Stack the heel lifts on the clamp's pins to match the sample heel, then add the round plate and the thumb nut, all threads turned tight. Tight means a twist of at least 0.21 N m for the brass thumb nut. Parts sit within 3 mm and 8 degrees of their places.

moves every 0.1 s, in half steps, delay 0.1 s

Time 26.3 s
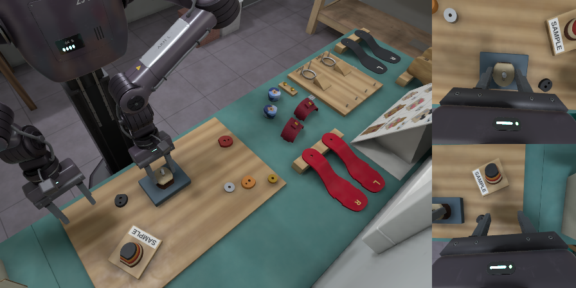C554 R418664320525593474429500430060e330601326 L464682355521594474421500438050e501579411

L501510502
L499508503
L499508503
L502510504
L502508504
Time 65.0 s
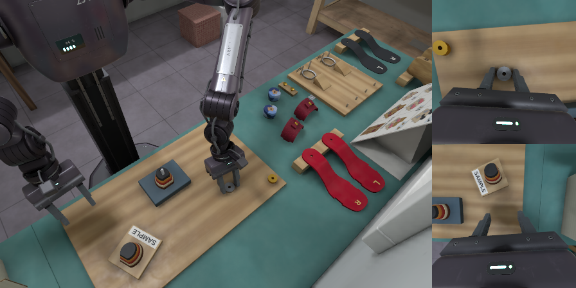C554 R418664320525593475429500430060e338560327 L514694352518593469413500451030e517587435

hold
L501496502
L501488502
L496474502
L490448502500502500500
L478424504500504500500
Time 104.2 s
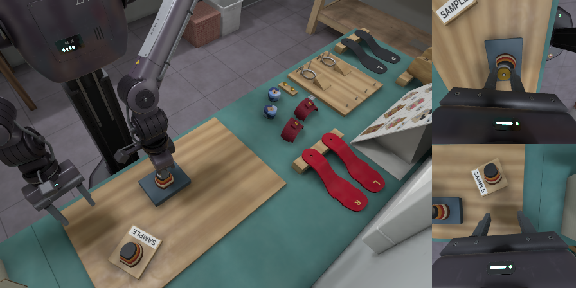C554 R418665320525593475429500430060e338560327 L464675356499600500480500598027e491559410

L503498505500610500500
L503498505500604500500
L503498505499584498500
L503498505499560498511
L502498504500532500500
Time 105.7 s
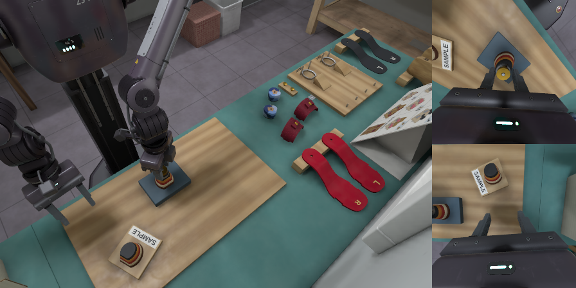C554 R418664320525593475429500430060e338560327 L464675356499600500495500600038e491558410

L499498503499390498500
L500500504500388500500
L500500504500386500500
L501498502500386500500
L499498503500388500500
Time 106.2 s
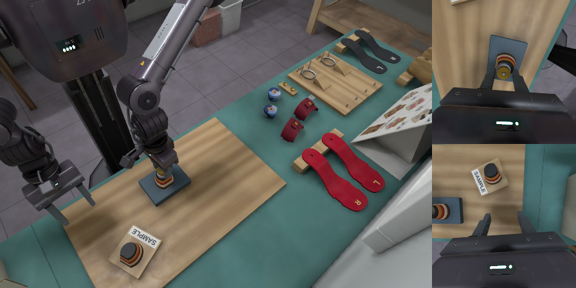C554 R418664320525593475429500430060e338560327 L464675356500600500415500553038e497568412

L499500503500388500500
L499500503500386500500e512530501
L502498504499386498500
L499498503499388498500
L499500503500388500500e507526501
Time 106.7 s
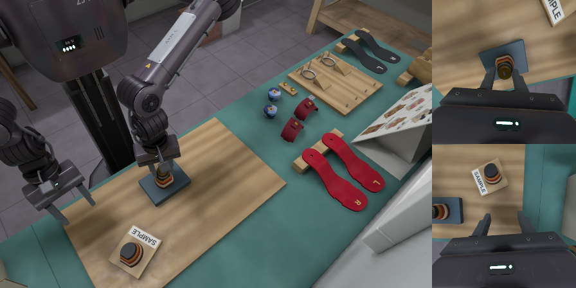C554 R418664320525593475429500430060e338560327 L464675356500600500413500451038e501576413

L500500504500386500500e499506498
L499498503499386498500
L499498503499388498500e499502498
L501498502498388501500e496496497
L501498502500388500500e496496497
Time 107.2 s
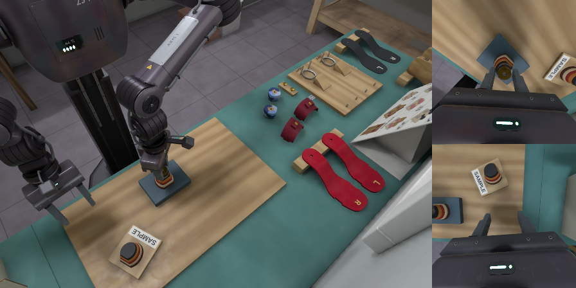C554 R418664320525593475429500430060e338560327 L464675356500600500512500401038e502578413

L500500504500386500500e496502495
L500500504500386500500e499502498
L501498502498388501500e496498497
L501498502500388500500e499504498
L500498504500390500500e499504498
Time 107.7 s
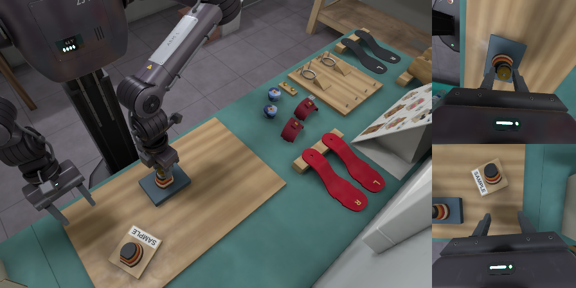C554 R418664320525593475429500430060e338560327 L464675356500600501593500463038e502578413

L499498503500396500500e499502498
L501498502500416500500
L500500504500440500462
L502500504500468500500
hold
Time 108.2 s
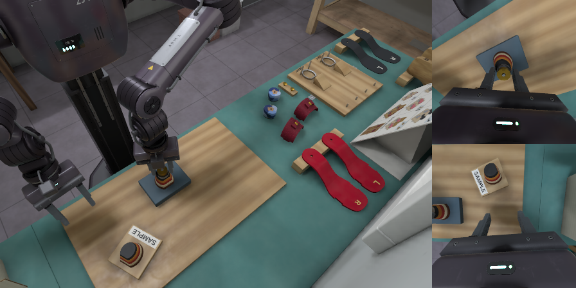C554 R418664320525593475429500430060e338560327 L464675356500600501598500519038e502580413

hold
hold
hold
hold
hold
L502498504499520498500
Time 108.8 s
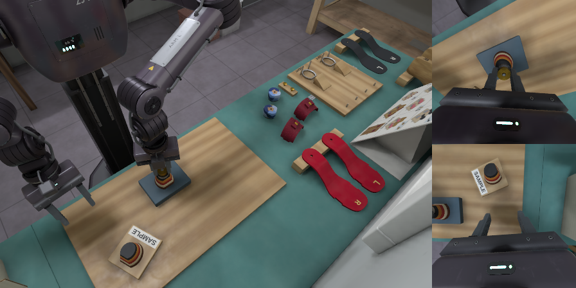C554 R418664320525593475429500430060e338560327 L464675356500600501598500520027e502580413

L502498504500546500500e494484496
L502498504500574500500
L500498504500594500500
L500498504500604500500e486470493
L500498504500610500500
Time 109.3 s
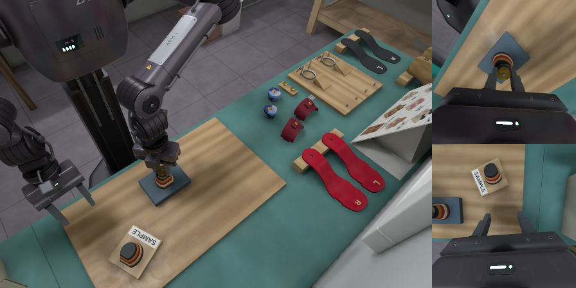C554 R418664320525593475429500430060e338560327 L464675356500600501591500459027e500574412

L500498504500612500500
L500498504500610500500e482468495
L500498504500610500500
L500498504500610500500
L500498504500610500500e477468493
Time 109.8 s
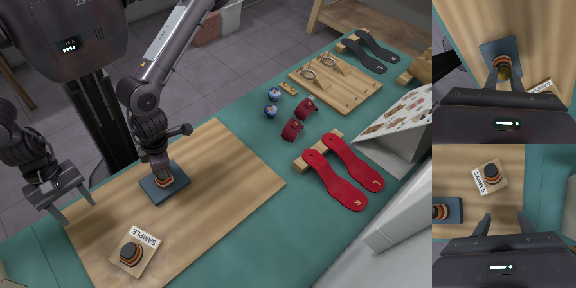C554 R418665320525593475429500430060e338560327 L464675356500600500511500401027e496566411

L500498504500612500500
L500498504500612500500
L501498506500610500500e485484496
L501498506500610500500e495496498
L501498506500612500500e496498497
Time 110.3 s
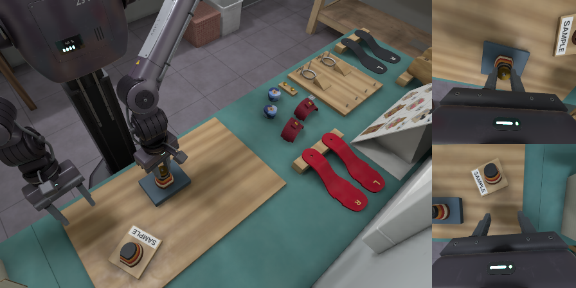C554 R418665320525593475429500430060e338560327 L464675355500600500419500441027e491560410

L501498506500610500500e496500497
L501498506500610500500e499504498
L501498506500612500500e502504499
L501498506500612500500e498504496
L501498502500610500500e496502495
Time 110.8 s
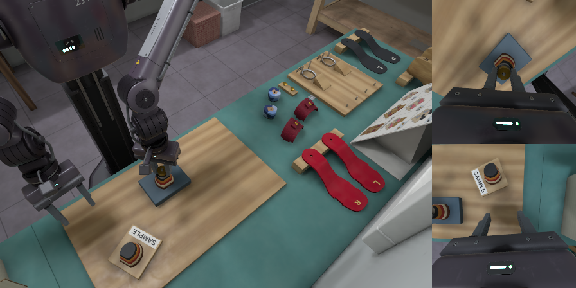C554 R418664320525593475429500430060e338560327 L464675356500600500408500540030e491559410

L499500503500604500500e496502495
L499500503500584500500e501508497
L499498503500560500500
L497498504500534500500
Le500506496
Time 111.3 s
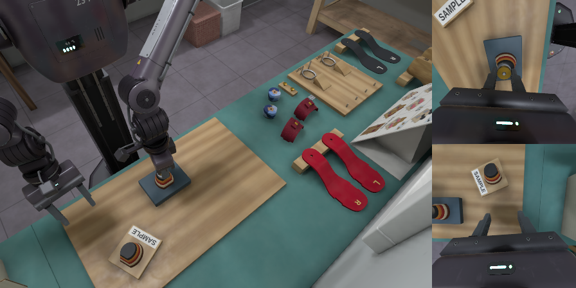C554 R418665320525593475429500430060e338560327 L464675356500600500462500593029e491559410

hold
hold
L500498504500500500512
hold
hold
